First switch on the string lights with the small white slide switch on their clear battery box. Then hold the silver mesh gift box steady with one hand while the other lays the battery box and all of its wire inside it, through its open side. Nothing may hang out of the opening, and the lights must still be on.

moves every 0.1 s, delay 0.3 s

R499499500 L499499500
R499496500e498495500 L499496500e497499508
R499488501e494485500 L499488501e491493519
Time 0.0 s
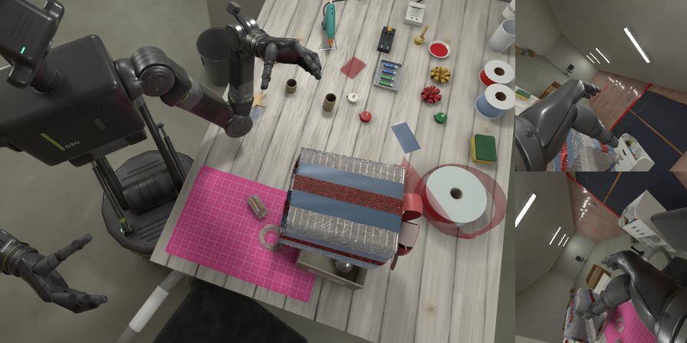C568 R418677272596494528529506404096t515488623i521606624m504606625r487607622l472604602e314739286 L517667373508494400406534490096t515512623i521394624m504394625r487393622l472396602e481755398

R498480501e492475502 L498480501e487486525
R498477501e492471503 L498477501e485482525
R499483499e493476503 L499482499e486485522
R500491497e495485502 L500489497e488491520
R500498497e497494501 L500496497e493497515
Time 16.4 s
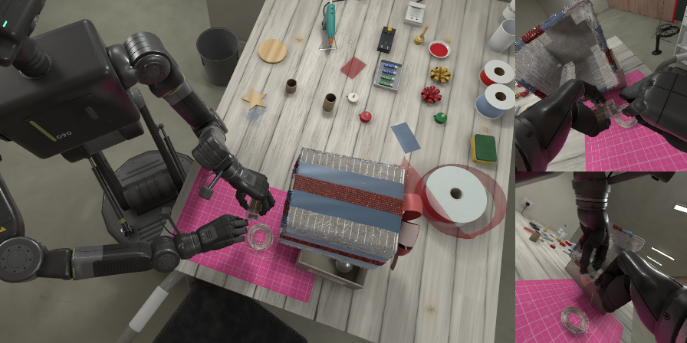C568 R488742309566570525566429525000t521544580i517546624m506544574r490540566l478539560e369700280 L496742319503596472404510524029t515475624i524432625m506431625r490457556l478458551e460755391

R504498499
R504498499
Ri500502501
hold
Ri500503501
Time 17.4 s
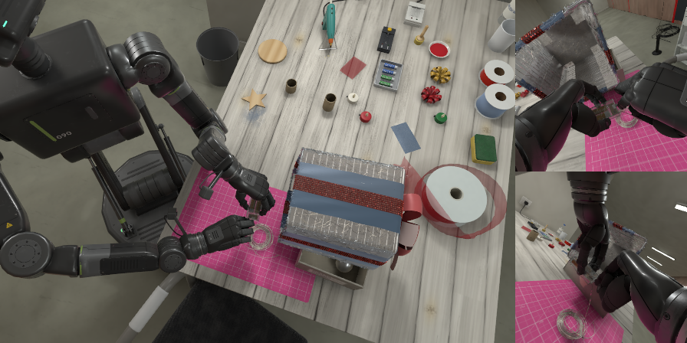C568 R492742308566570525566429525000t521544580i518547624m506544574r490540566l478539560e373699282 L496742319503596472404510524029t515475624i524431625m506431625r490457556l478458551e460755391

R491497491
R487494486
R487491484501500501500i500499500
R492484484504501504500
R500474484508503508500 Lt503472491i498516495
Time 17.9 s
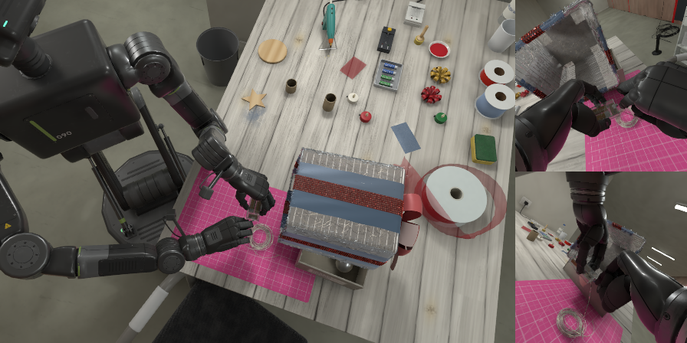C568 R491742307566570525566429525000t521544580i517549625m506544574r490540566l478539560e371698281 L496742319503596472404510524029t515475624i524431625m506431625r490457556l478458551e460755391

R504465488511504511500
R505460491513504512500
R503460495513504511500e507456504
R501459499513504511500e504461505
R499459503513504511500e503460507
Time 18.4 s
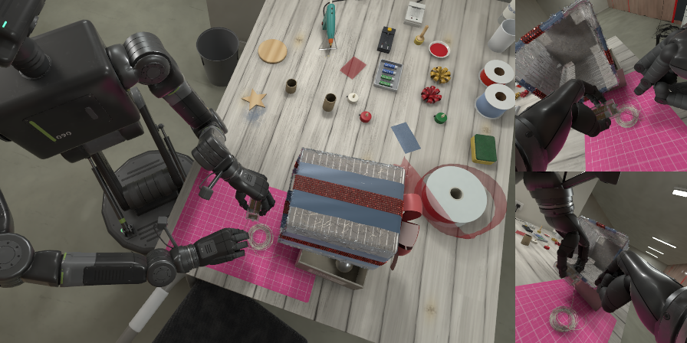C568 R488732299560574531574434515000t521544580i517547624m506544574r490540566l478539560e371684278 L496742319503596472404510524029t515476624i523432625m506431625r490457556l478458551e460755391

R497456507513504511500e501456509
R495458512513504512500e499457511
R494456516513504512500e499458513
R495464514510503509500e498468511
R496481508
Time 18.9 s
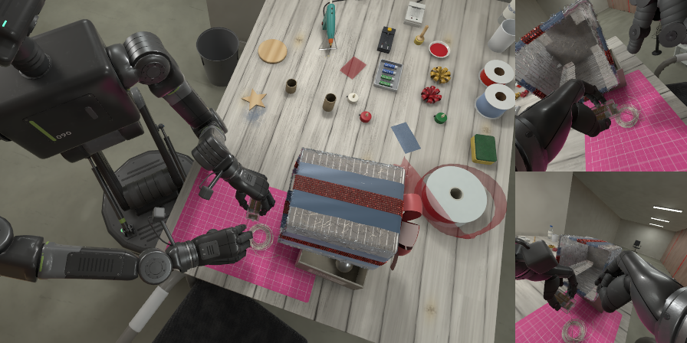C568 R489711299548576545586449495000t521544580i517547624m506544574r490540566l478539560e373662281 L496742319503596472404510524029t515476624i523432625m506431625r490457556l478458551e460755391

hold
hold
R499499500500500500500
Rt500501500i500502501
Rt507507502i499514503m500500505r500500502
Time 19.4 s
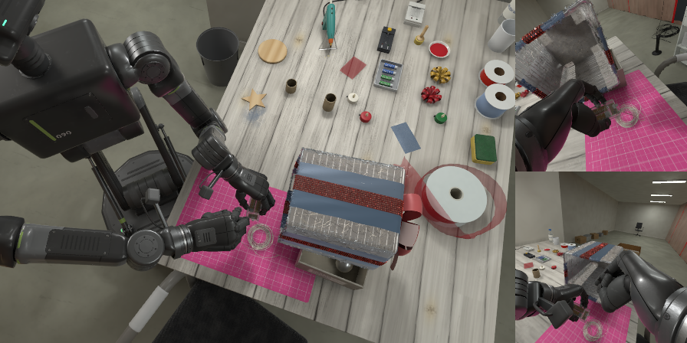C568 R487698305540575553591461485000t521544580i517547624m506544574r490540566l478539560e372649285 L496742319503596472404510524029t515476624i523432625m506431625r490457556l478458551e460755391

Rt520521508i499547503m499511532r500499516l500499506
Rt529534506i503575488m497554551r497525547l496507528
Rt528542497i508573474m498597528r494576546l487542543
Rt515541484i509548471m500595492r493597516l479575522
Rt504526484i507522481r496577482l486570498
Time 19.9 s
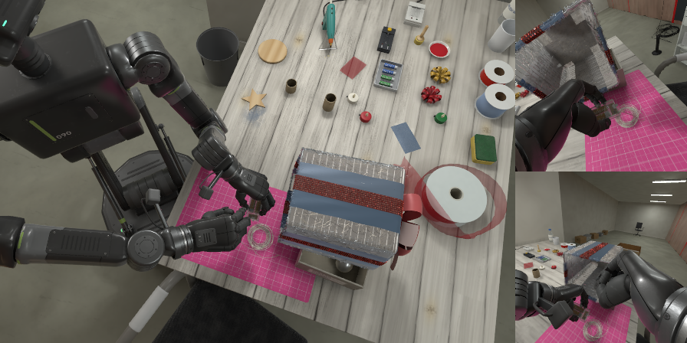C568 R487698305540575553591461485000t535557588i516579629m505547597r490538577l478538564e372649285 L496742319503596472404510524029t515476624i523432625m506431625r490457556l478458551e460755391

hold
Rt496503499i502503497m500505495l501514490
Rm500496504r501494506l502505496
Rm499493507r501494506l501502498
Rm500493507r501494506
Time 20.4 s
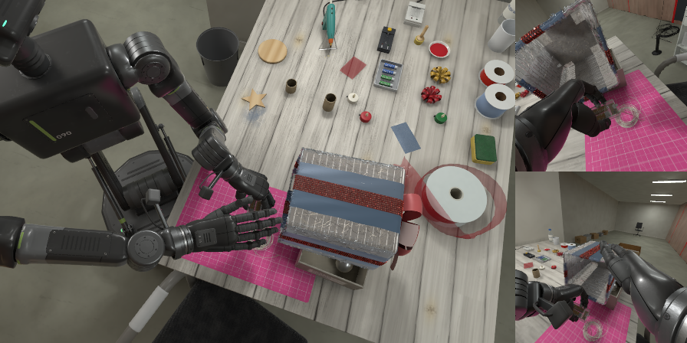C568 R487698305540575553591461485029t557603574i526642598m504652604r483642601l459616592e372649285 L496742319503596472404510524029t515476624i523432625m506431625r490457556l478458551e460755391

Rm500493507
Rm500494505
Rm500497503
Rm500499500
Rm500499500
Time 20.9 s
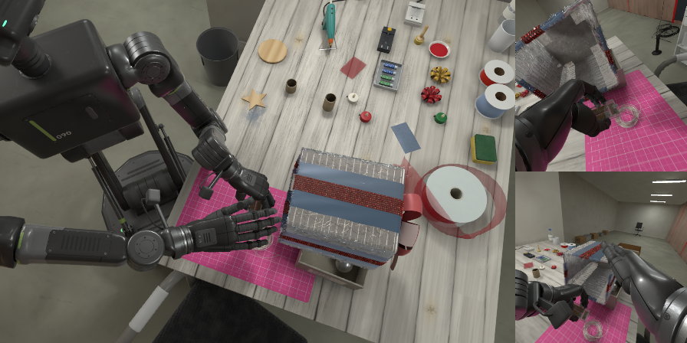C568 R487698305540575553591461485025t556604575i527644597m504644613r484636606l460621587e372649285 L496742319503596472404510524029t515476624i523432625m506431625r490457556l478458551e460755391

Rm500499500
Rm500497502
Rm500496502
hold
Rm500497501
Rm500496502
R505500503m500496502
R516502508m500496502e516511506
R524504513m500497501e522516509 Lt502472491i499516495m500512496
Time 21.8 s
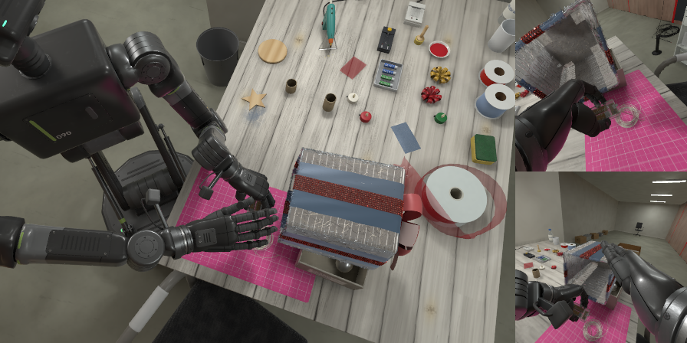C568 R487698305540575553591461485021t556604575i527644597m504636617r484636606l460621587e372649285 L496742319503596472404510524029t515476624i523432625m506431625r490457556l478458551e460755391

R527505514e526516513
R526504510
R522505505
R516506501
R508509500e510516503
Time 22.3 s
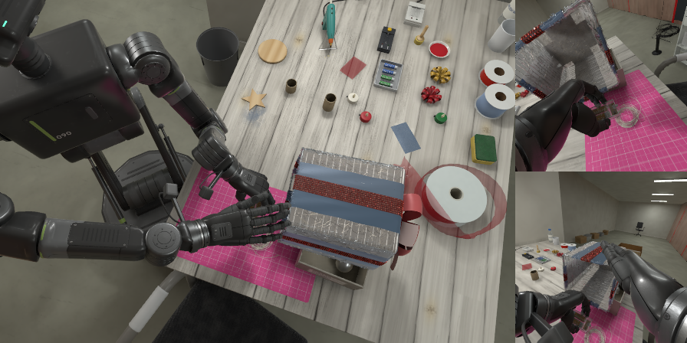C568 R496700309540575553591462486018t556604575i527644597m504630619r484636606l460621587e380654289 L496742319503596472404510524029t514476624i524432625m506431625r490457556l478458551e460755391

R499511500e500514496
R491512502 Lt505472491
R489508503
hold
R497502502m498497502r499498502
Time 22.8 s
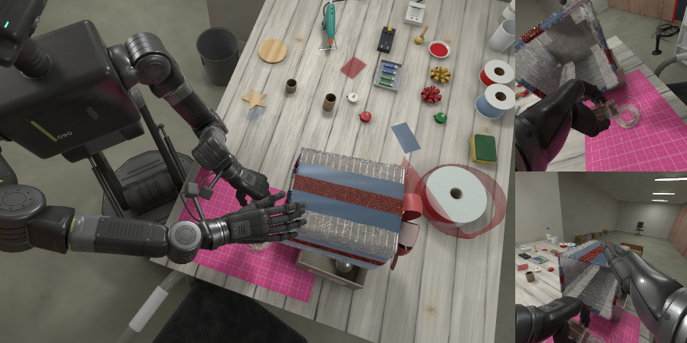C568 R503705310540575553591462486018t556604575i527644597m504630619r484636606l460621587e387661293 L496742319503596472404510524029t513476624i525432625m507431625r490457556l478458551e460756391

Rm497494504r498497503
Rm496493504r498496503
Rm496492504r498497502
Rm496492504
R498502500m497492504r499497502 Lt505471490m499513495
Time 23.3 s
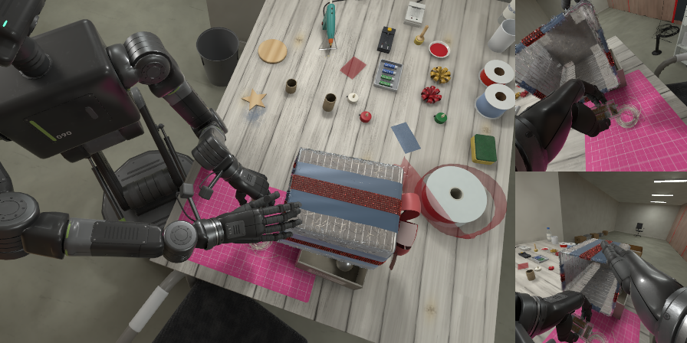C568 R501707310541574553591460485019t556604575i527644597m504632618r484638605l460621587e385662290 L496742319503596472404510524029t514476624i525432625m507431625r490457556l478458551e460755391

Rr499496503
Rm498492504r500496503
Rm499493503
Rr501497503
Rm499495502
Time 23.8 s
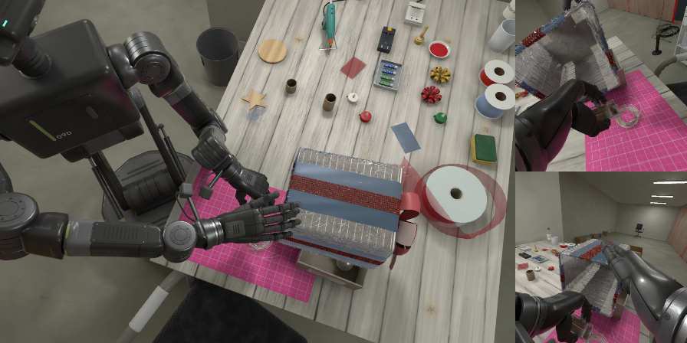C568 R501706310541574553590460486018t556604575i527644597m503630619r483636606l460621587e384662290 L496742319503596472404510524029t515476624i525432625m506431625r490457556l478458551e460755391

Rm498497502
Rm497498501r499499501
Rr499500501
Rm496497501r498500500
Rm496496502r497499501 Lt506471490i497515495
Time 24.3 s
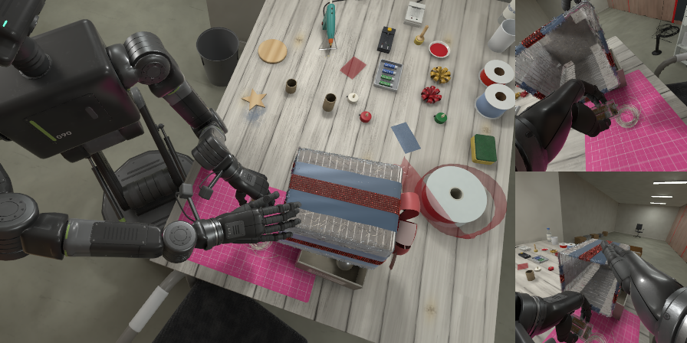C568 R501706310541574553590460485018t556604575i527644597m505629619r485635607l460621587e384662290 L496742319503596472404510524029t515476624i525432625m506431625r490457556l478458551e460755391

Rm496494503r497501498
Rm496494504r497502498 L501498500500500499500
Rm497493504r498502498 L511497497498501495500
Rm498492504r501500500 L523495494495501490500
Rm499491504r502498501 L529495492494501488500t502471490i498516495m499511496
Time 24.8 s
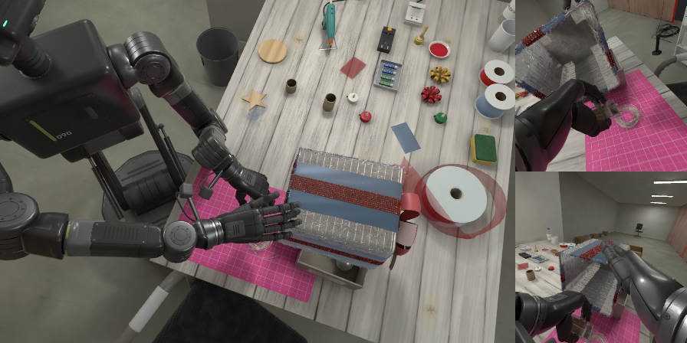C568 R501707310541574553591460486019t556604575i527644597m503632618r483638605l460621587e384662290 L496742319503596472404510524029t517476624i524432625m506432625r490457556l478458551e460755391

Rm499491504r502497502 L530496492494500488500e508497517
Rm499491504r501498502 L530498492495500490500
L532499492497500493500
Rm498494504 L532500492498500495500
Rm497495503r501498502 L531500492498500496500
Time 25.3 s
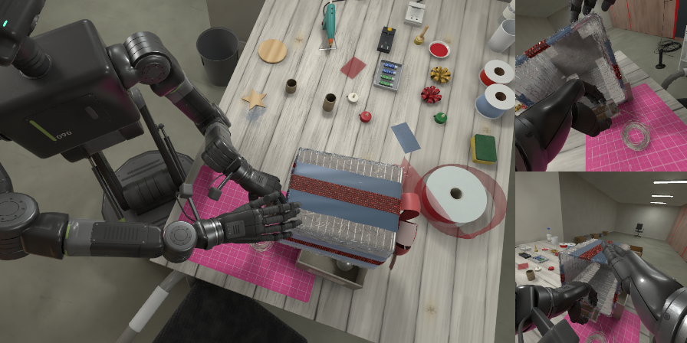C568 R501707310541574553591460486019t556604575i527644597m504630619r483638604l460621587e384662290 L508740316517592465407526524029t517476624i523432625m505432625r490457556l478458551e463754396

Rm496495503r501496503 L531501493499500496500t501471490
Rm495494503 L530501493499500496500
Rm495494503r500496503 L527502494
Rr499497503 L523502495499500498500
Rm496493503r498497502 L516503496
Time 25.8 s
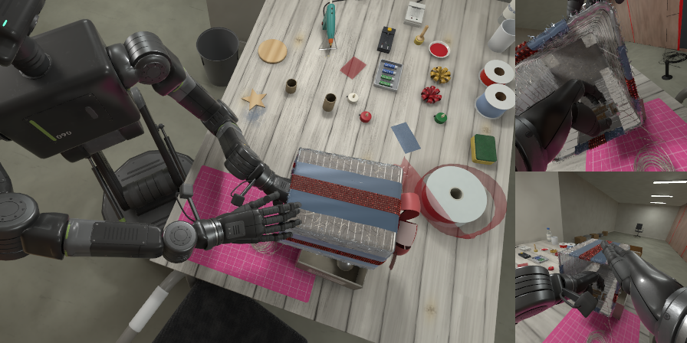C568 R501707310541574553590460485019t556604575i527644597m505631619r485636606l460621587e384662290 L527741311526589462410536523029t516476624i523432625m505432625r490457556l478458551e470751396

Rr497498502 L510504497500500500500
Rm497493503r497498501 L508504498
Rr497499501 L507504498
Rm498494503r498499500 L504502499
Rm499494503r499500500 L500500500500499500500
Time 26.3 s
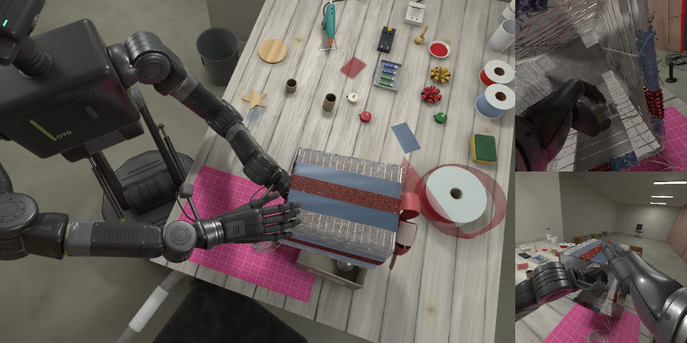C568 R501706310541574553590460486018t556604575i527644597m503630619r483636607l460621587e384662290 L537743308527588461410538523029t515476624i523432625m505432625r490457556l478458551e473749395

Rm500494503
Rr500500501
Rr501499501
hold
Rm498495503r500498501
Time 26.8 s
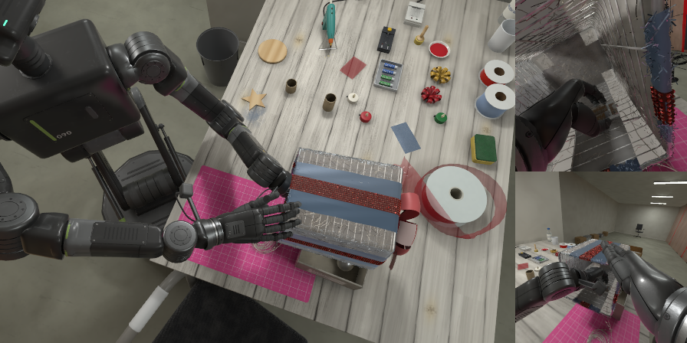C568 R501707310541574553590460486018t556604575i527644597m504630619r483636606l460621587e384662290 L538744308527588461410538523029t515476624i523432625m505432625r490457556l478458551e473749395

Rm497495503r499498502
Rm496495503r498498502
Rm495494503r497498502
Rr496497502
Rm496492504
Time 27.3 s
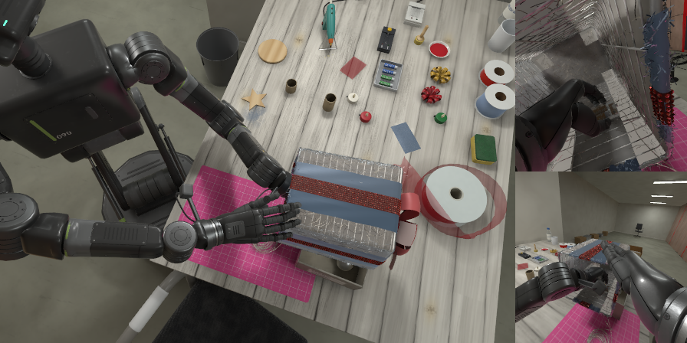C568 R501707310541574553591460485019t556604575i527644597m505631619r485637606l460621587e384662290 L538744308527588461410538523029t515476624i523432625m505432625r490457556l478458551e473749395

hold
Rm498492504r499497502 Lt501472491
Rr500497502
Rm499494503r502498502
Rm500495502
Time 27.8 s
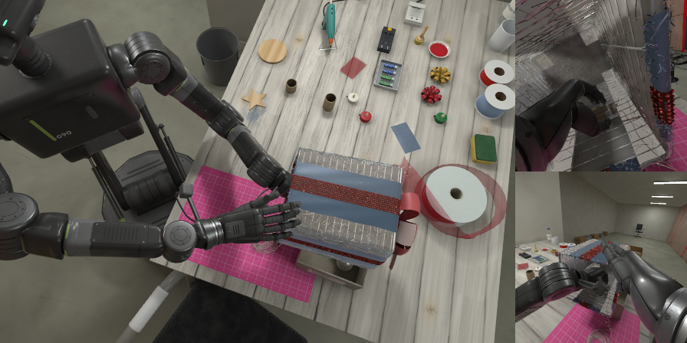C568 R501706310541574553590460486018t556604575i527644597m503630619r482636606l460621587e384662290 L538744308527588461410538523029t515476624i523432625m505432625r490457556l478458551e473749395

Rr502499502
Rm499496502r501500501
Rm498496502r499499501
Rm496495502r497501499 Lt504471491i499515496
Rr496502497
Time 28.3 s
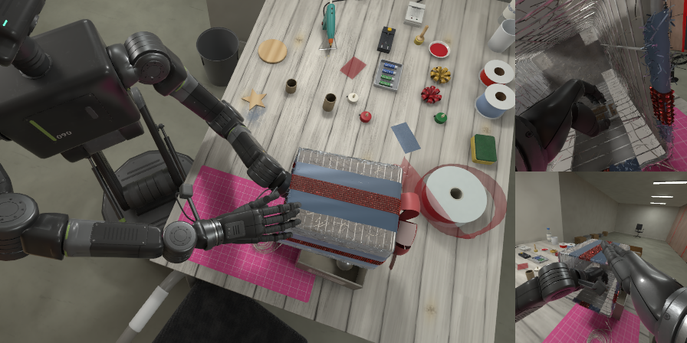C568 R501707310541574553590460485018t556604575i527644597m505630619r485636606l460621587e384662290 L538745308527588461410538523029t513476624i523432625m505431625r490457556l478458551e473749395

Rm495493503r495502497
Rm495493504r495502497
Rm496494504r498498501
Rm497495503r502497503
Rm497494504r504497503
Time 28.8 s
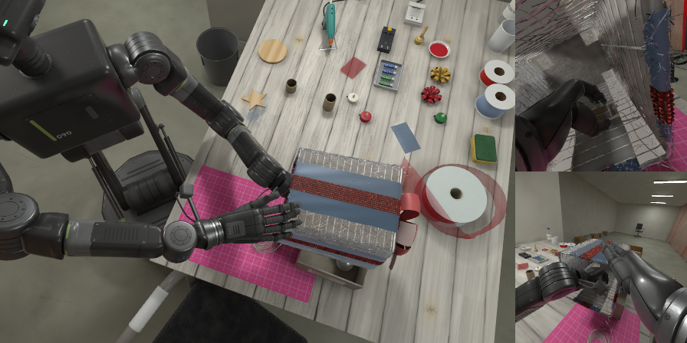C568 R501707310541574553591460486019t556604575i527644597m504631618r481639603l460621587e384662290 L538745308527588461410538523029t514476624i524432625m505431625r490457556l478458551e473749395

Rm498492504r507498503
Rm499491504r507498503
Rm499492504r505497503
Rm499492504r499498501 Lt505471490
Rm498492504r496501499
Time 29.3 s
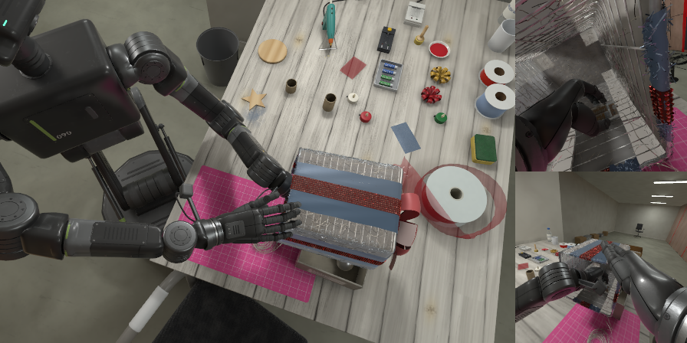C568 R501707310541574553591460486019t556604575i527644597m504632619r486637605l460621587e384662290 L538744308527588461410538523029t514476624i524432625m505431625r490457556l478458551e473749395

Rm497492504r494501498
Rr493501498
Rm496492504r493501498
Rm496492504r495500500
Rr499498503 Lt503479494i498511497m500509497
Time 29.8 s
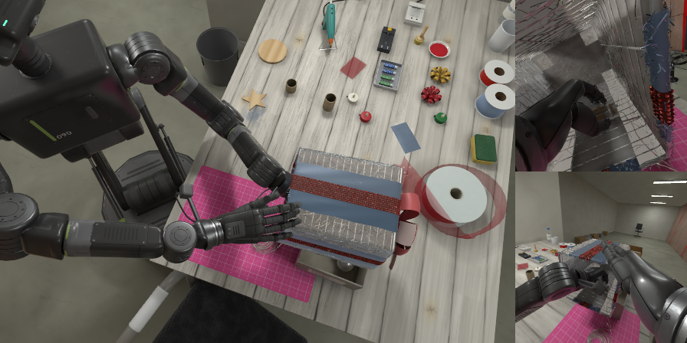C568 R501707310541574553591460485019t556604575i527644597m505631619r485637606l460621587e384662290 L538745308527588461410538523029t515476624i524432625m505431625r490457556l478458551e473749395

Rm496492504r504498503 Lt501494499i499503499m500503499
Rr507497503 Lt500501500i500499500m500499500
Rr507495504 Lt500501500i501499500m500498500
Rm497493503r506495504 Lt500501500i501498500m500498500
Rr503496503 Lt500501500i500498500m500498500
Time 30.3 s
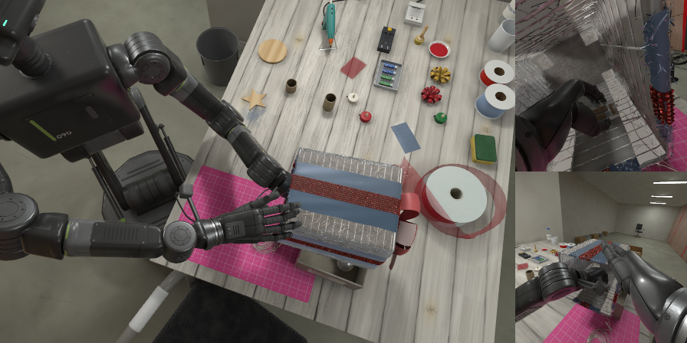C568 R501706310541574553590460485018t556604575i527644597m504630619r480638605l460621587e384662290 L538745308527588461410538523030t515477624i524432625m506431625r490457556l478458551e473749395

Rr499499501 Lt500504500i500495500m500495500r500501502l500501501
Rm497494503r494501498 Li499496500m500495500r500502504l501502503
Rm497495503r493503497 Lt500502500r500501503l501502506
Rr493503496 Lm501500500r500501506
Rm498494503r493503497 Lt500499500
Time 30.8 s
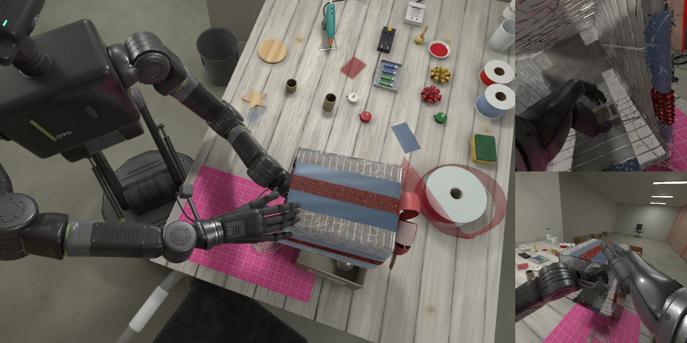C568 R501706310541574553590460486018t556604575i527644597m504629619r488634608l460621587e384662290 L538744308527588461410538523038t515480625i525428625m506427625r490457556l478458551e473749395

Rm498493504r495501499 L499498500l500500502
Rm499492504r500497503 L499497500m500501500r500500502l500500502
Rr505498503 L499496500r500500502
Rr507498503 L497495501
Rr507498503 L494494502r500500502
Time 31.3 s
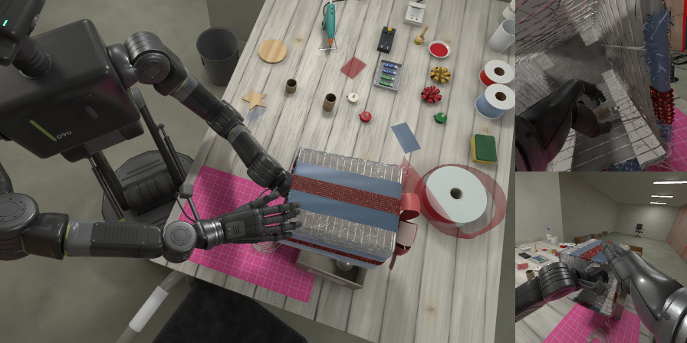C568 R501707310541574553590460486019t556604575i527644597m504631619r479639603l460621587e384662290 L538744308527588461410538523042t515482624i524426625m507425625r490459563l479461558e473749394

Rm496493503r506495504 L489492503500501499500
Rr503496503 L481492505e496503507
Rm495493503r498500499 L472494507500500498500e491506509
Rm494493503r493502497 L462495509e483509511
Rm495493504r493502497 L454497510499500499500e477511512
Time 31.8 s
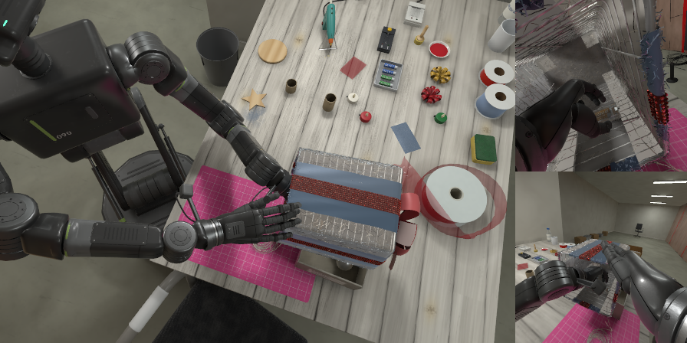C568 R501707310541574553590460485018t556604575i527644597m505630619r488636607l460621587e384662290 L536742308528588461410538523041t515481624i524426625m506425625r490459566l479461559e472749395

Rr493503497 L452500511
Rr495501500 L451505512
Rr498497503 L452507512
Rr503497503 L457507510
Rr507496504 L473504506
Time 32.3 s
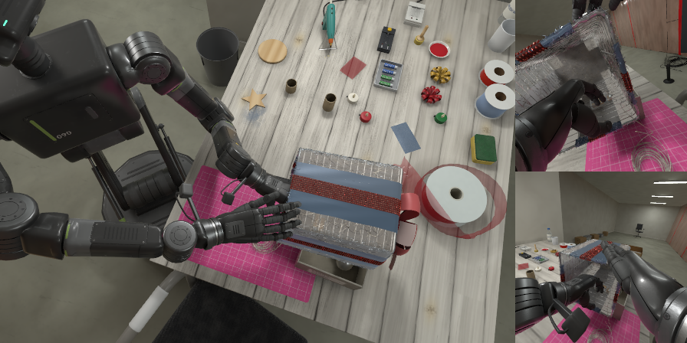C568 R501706310541574553590460486019t556604575i527644597m503631619r482638604l460621587e384662290 L517741313530587460411541523041t515481624i524426625m506425625r490459566l479461559e463754400

Rr507496504
Rr507496504
Rr503497502
Rr499499500
Rr494502497
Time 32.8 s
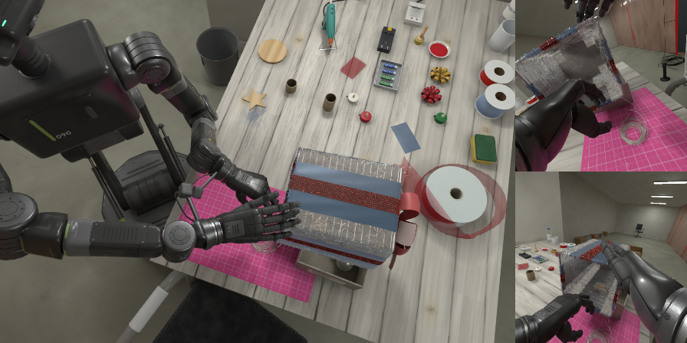C568 R501706310541574553590460486019t556604575i527644597m503631619r486635607l460621587e384662290 L500743318530587460411540522041t515481624i524426625m506425625r490459566l479461559e451757405

Rr493503496
Rr493505495 L499500499
Rr494502499
Rr499499502
Rr503498503
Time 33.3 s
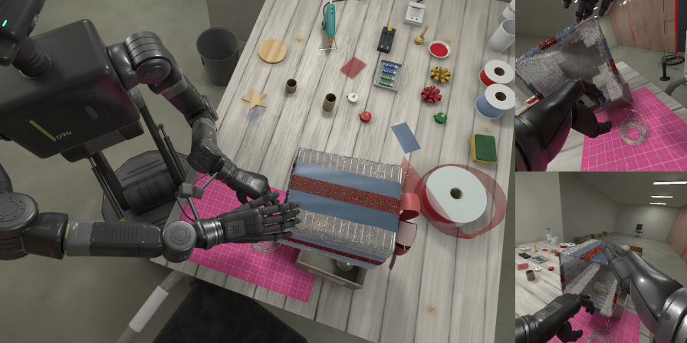C568 R501706310541574553590460486019t556604575i527644597m503631619r484636606l460621587e384662290 L500743317529587460411540523041t515481624i524426625m506425625r490459566l479461559e452757405

Rr506498502
Rr507496503
Rr506497502 Lt501501500i500498501m500501499
Rr500499501 Lt500508501i498489502m499511495
Rr497501500 Lt500519501i496479501m499525477
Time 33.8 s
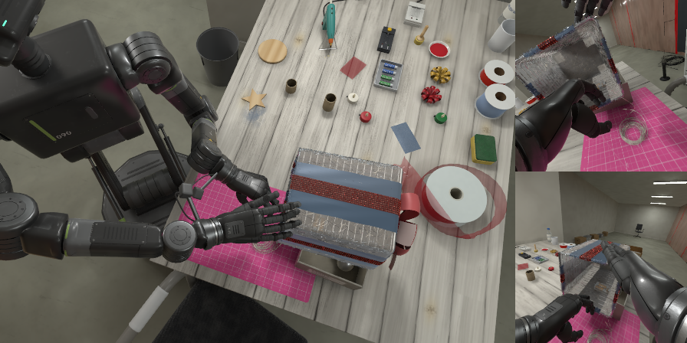C568 R501706310541574553590460486019t556604575i527644597m503631619r483637605l460621587e384662290 L500743317529587460411540523041t515481624i524426625m506425625r490459566l479461559e452757405

Rr497501499 Lt500525500i494478499m500529459
Rr497501499 Lt500522497i496482497m499518461
Rr496501499 Li498489497m501505475
Rr495501499 Li497495498m501501492
Rr497500500 Li497498499m501500496
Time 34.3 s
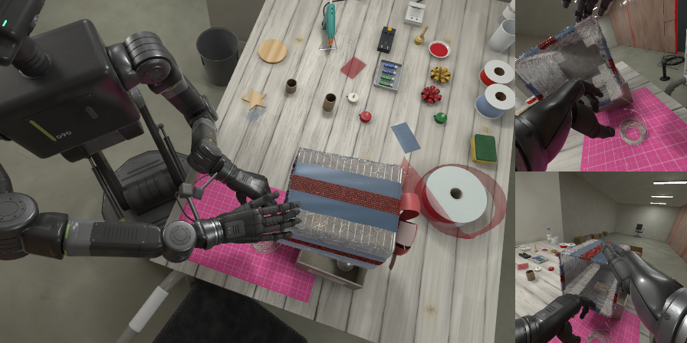C568 R501706310541574553590460486019t556604575i527644597m503631619r485636606l460621587e384662290 L500744317529587460411540523056t515500626i520405627m505451600r490459566l479461559e452757405

Rr499499501
Rr502498501
Rr504498501
Rr505498502
Rr505498502
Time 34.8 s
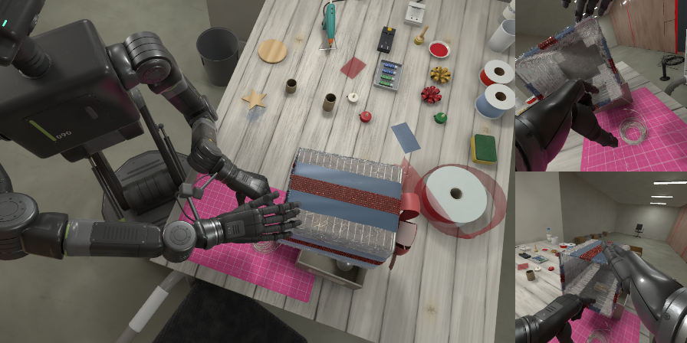C568 R501706310541574553590460486019t556604575i527644597m503631619r481637605l460621587e384662290 L500743317529587460411540523071t515512623i515394624m506457575r490459566l479461559e452757405

Rr501499501
Rr498500500
Rr497501499 L497502498501499500500t501490502i500510502
Rr497501499 L494510495504497502500t501485501i500516501e498502490
Rr496502499 L490516491507495504500t500484497i500516496e495503482
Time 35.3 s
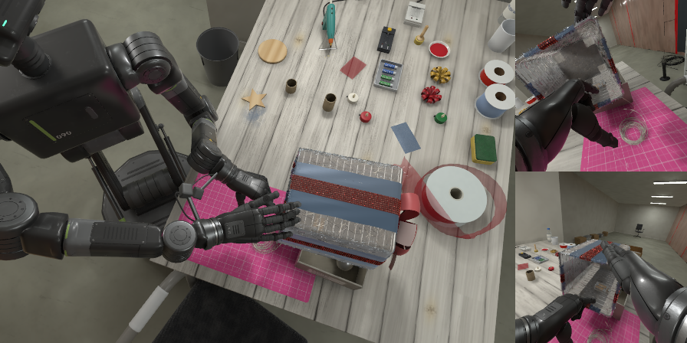C568 R501706310541574553590460486019t556604575i527644597m503631619r487635607l460621587e384662290 L500744317529587460411540523071t515512623i515394624m507457575r490459566l479461559e452757405

Rr497501499 L489520489508494505500t500487491i500512490e495502479
Rr498500500 L489520489508494506500t501487484i501511484e502499481
Rr500499501 L490520490508494506500t501490486i501511487e506498483
Rr502498502 L491520491508494505500t500489491i501510493e505499482
Rr503497502 L490520490508494505500t500492498i500503500e505498483
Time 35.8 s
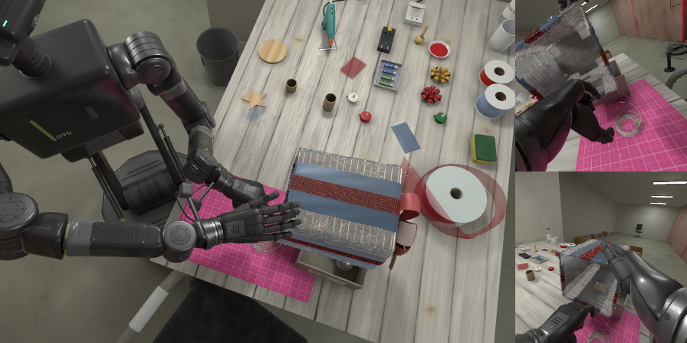C568 R501706310541574553590460486019t556604575i527644597m503631619r483637605l460621587e384662290 L496751314527592471408533520039t516491618i515417618m507457575r490459566l479461559e450758398

Rr503498501 L491520490508494505500t500493498i501505498m500500498r500500498l500500499e506497482
Rm497493503r502498501 L493520490508494505500t500499500i500504500m500499500r500501500l500500501e502498481
Rr500499500 L493521490508495506500t501500500
Rr498500500 L493520490508495506500t500500501i500502501m500500501r500500501
Rr496499501 L494517491507495504500t500500499i500502499
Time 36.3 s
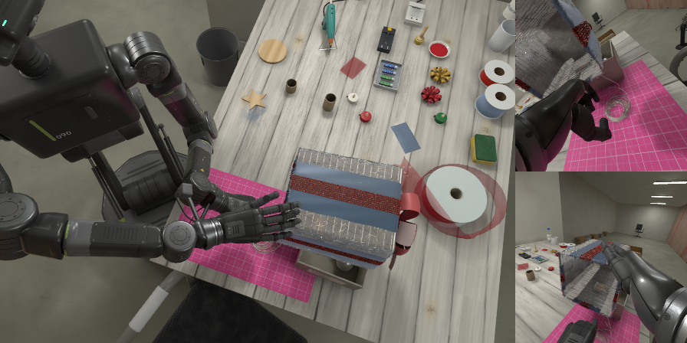C568 R501706310541574553590460486019t556604575i527644597m503631619r486635606l460621587e384662290 L492762310520597487403522513019t516477606i517429607m507457573r490459565l479461559e452757388

Rr495497503 L496509495504497502500t500493498i501508497m500500498r500499498l500500498
Rr494497503 Lt500499500i500501500m499500500r499500500l501500500
L499499500t501499501i500498501
Rr495498502 Lt500501501m500500501r500500501l500500501
Rr497499501
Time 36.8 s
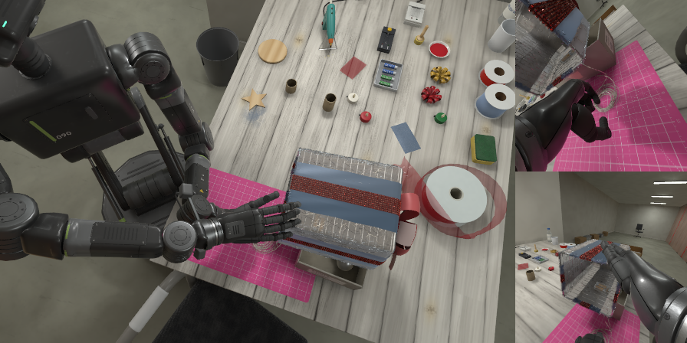C568 R501706310541574553590460486019t556604575i527644597m503631619r484635606l460621587e384662290 L489771306514599499401514508016t517476606i517434607m507456574r490460566l478461560e450757381

Rr498499501
Rm497493503r500499500
Rr501501498
Rr501502497 L502504500500500503500
Rr501502498 L506510499500500507500
